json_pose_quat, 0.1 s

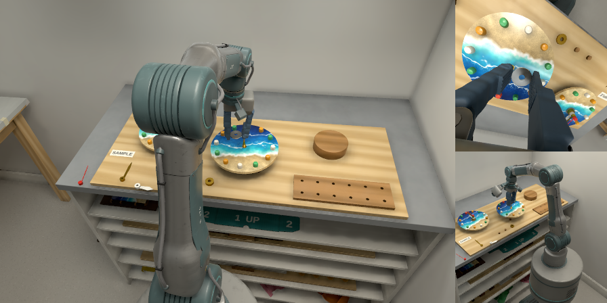R 510 8 135, -1 9 -100, -23 97 9, 34. Base. Camera -201 -171 789, 68 19 -71, 21 -98 -5
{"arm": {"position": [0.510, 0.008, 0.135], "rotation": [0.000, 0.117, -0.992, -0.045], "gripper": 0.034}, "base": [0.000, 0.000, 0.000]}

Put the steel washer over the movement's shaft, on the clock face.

{"arm": {"position": [0.526, -0.016, 0.125], "rotation": [0.011, 0.089, -0.995, -0.040], "gripper": 0.031}}
